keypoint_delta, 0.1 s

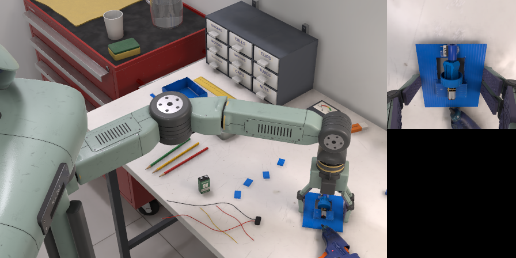R 278 1049 965, 0 100 -1, 98 0 -22, 93. Camera 1061, -2 63 78, 100 4 0

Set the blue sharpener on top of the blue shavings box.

R503479512509500499492500503
